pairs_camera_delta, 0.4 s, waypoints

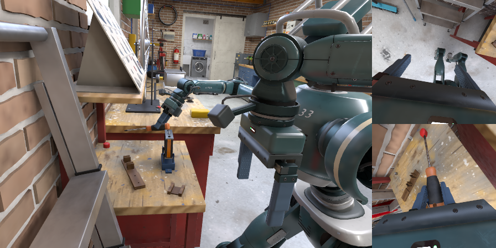R -116 10 1005, -55 83 -2, 18 14 97, 33. L 115 110 381, -6 95 32, -13 -32 94, 110. Base. Camera 444, 6 -95 -32

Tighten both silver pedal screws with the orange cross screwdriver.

R: position x=+19 y=-44 z=-68 rotation rx=-22.6 ry=+19.5 rz=-6.4 grip=-32 | L: position x=+0 y=+0 z=+0 | base forward=+0 left=+0 turn_left=+0.0
